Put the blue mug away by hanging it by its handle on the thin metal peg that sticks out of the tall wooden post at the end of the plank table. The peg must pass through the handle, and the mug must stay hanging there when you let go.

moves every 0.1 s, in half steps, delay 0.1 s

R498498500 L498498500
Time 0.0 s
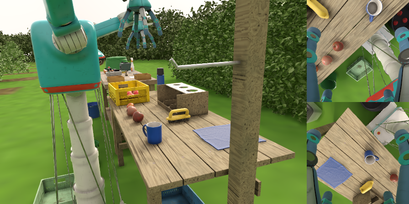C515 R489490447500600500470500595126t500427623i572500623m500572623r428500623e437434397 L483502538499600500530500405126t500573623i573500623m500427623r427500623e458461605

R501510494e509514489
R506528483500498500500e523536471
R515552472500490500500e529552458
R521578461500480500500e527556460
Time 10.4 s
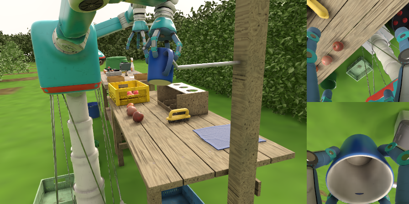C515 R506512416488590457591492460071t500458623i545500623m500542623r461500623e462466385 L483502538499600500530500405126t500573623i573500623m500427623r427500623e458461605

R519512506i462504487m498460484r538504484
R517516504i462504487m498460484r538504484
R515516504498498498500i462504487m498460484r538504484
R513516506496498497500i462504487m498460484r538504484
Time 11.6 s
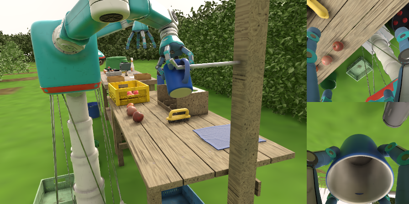C515 R517523418511575435588462471071t500458623i545500623m500542623r461500623e474473390 L483502538499600500530500405126t500573623i573500623m500427623r427500623e458461605

R516514502473496479500i462504487m498460484r538504484e529490527
R518514500475498477500i462504487m498460484r538504484e530486531
R520514498475498479500i462504487m498460484r538504484e533484536
R520514496474500483500i462504487m498460484r538504484e535488538
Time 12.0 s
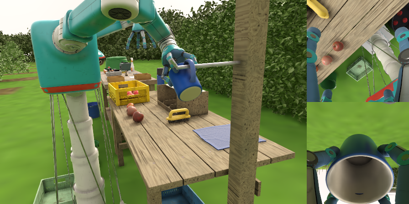C515 R522526418524558422581444482071t500458623i545500623m500542623r461500623e480471396 L483502538499600500530500405126t500573623i573500623m500427623r427500623e458461605

R515512494476500487500i462504487m498460484r538504484e530490535
R511508493483500492500t500526493i462504487m498460484r538504484e521496526
R505504493489500495500i462505487m498459484r538504484e512500513
R500500496i462505487m498459484r538505484
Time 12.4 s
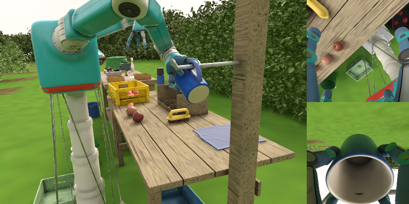C515 R526529416528544414576435492071t500458623i545500623m500542623r461500623e487469403 L483502538499600500530500405126t500573623i573500623m500427623r427500623e458461605

Ri462505487m498460484r538505484
Ri462505487m498460484r538505484
Ri462505487m498460484r538505484
R498496500t500513497i479503496m499478495r521503494
R500498500t500499500i500500501m500499500r501500500
R502498502500500500500t500499500i501500500m500501500r499500500e503490506
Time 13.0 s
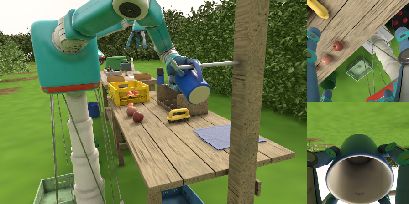C515 R526529416528543414575435493071t500457623i545500623m500542623r460500623e487469404 L483502538499600500530500405126t500573623i573500623m500427623r427500623e458461605

Rt500498500i502500500m500502500r498500500
Rt500497500i503500500m500503500r497500500
R498498498t500493500i507500500m500508500r489500500
R496496502t500488500i512500500m500512500r485500500
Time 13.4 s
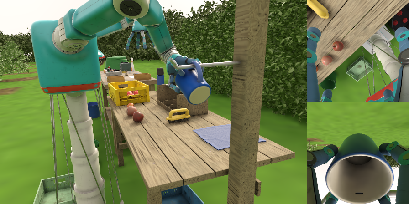C515 R526529416528543414575435492077t500454623i548500623m500545623r458500623e488468405 L483502538499600500530500405126t500573623i573500623m500427623r427500623e458461605

R494492513t500491500i507500500r488500500
R491486523e510488517
R488480532e514476529
R483476540500496500500e515468536
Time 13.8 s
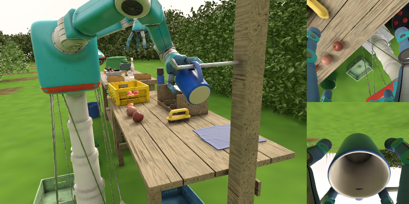C515 R526528419528543414576435493099t500443623i557500623m500556623r444500623e489467407 L483502538499600500530500405126t500573623i573500623m500427623r427500623e458461605

R478470551500488500500e511462539
R477468557500480500500t500494500i506500500m500507500r493500500e509458541
R477468557500472500500t500492500i508500500m500508500r492500500e503452540 L498496498
R480472551500472500500m500507500e501452540
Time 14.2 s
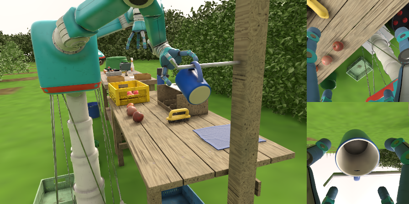C515 R522522430536543417576435499103t500442623i558500624m500558623r442500623e491459415 L483502538499600500530500405126t500573623i573500623m500427623r427500623e458461605

R481476543500482500500e501460540
R487482528500492500500e502474530
R496490513e500488514
hold
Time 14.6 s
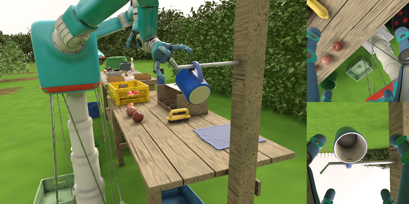C515 R519518439548543423575435511116t500435623i565500624m500565623r436500623e491450423 L483502538499600500530500405126t500573623i573500623m500427623r427500623e458461604

R498498498500500500500
hold
hold
hold
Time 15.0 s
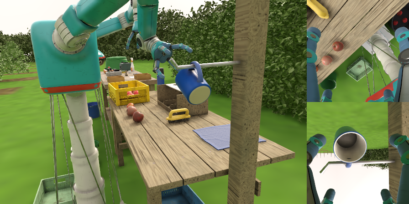C515 R519517439548543423575435511116t500435623i565500624m500565623r436500623e491449424 L483502538499600500530500405126t500573623i573500623m500427623r427500623e458461604

hold
hold
hold
hold
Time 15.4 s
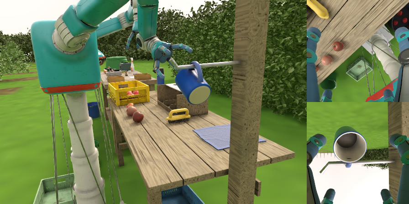C515 R519517439548543423575435511116t500435623i565500624m500565623r436500623e491450424 L483502538499600500530500405126t500573623i573500623m500427623r427500623e458461604

hold
hold
hold
hold
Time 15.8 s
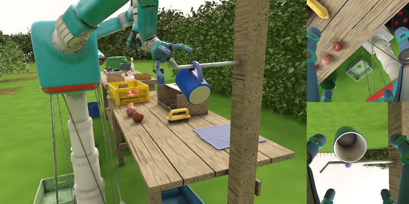C515 R519517439548543423575435511116t500435623i565500624m500565623r436500623e491450424 L483502538499600500530500405126t500573623i573500623m500427623r427500623e458461604

done
